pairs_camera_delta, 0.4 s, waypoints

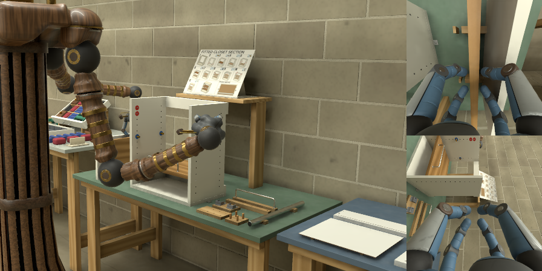R 19 -36 1916, -1 -17 99, 72 -69 -11, 28, tips 0 -24 179, 24 0 179, 0 24 179, -24 0 178. L -415 19 2861, -2 99 17, -100 -1 -3, 50, tips 0 35 179, 35 0 179, 0 -35 179, -35 0 178. Base. Camera 726, 2 -99 -16

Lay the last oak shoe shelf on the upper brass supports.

R: position x=+0 y=+0 z=+0 grip=+1 thumb thumb_x=+0 thumb_y=-1 thumb_z=+0 index index_x=+0 index_y=+0 index_z=+0 middle middle_x=+0 middle_y=+1 middle_z=+1 ring ring_x=-1 ring_y=+0 ring_z=+0 | L: position x=+0 y=+8 z=+0 rotation rx=+0.2 ry=+0.0 rz=-0.1 grip=-3 thumb thumb_x=+0 thumb_y=-2 thumb_z=+0 index index_x=-2 index_y=+0 index_z=+0 middle middle_x=+0 middle_y=+3 middle_z=+0 ring ring_x=+2 ring_y=+0 ring_z=+0 | base forward=+0 left=+0 turn_left=+0.0
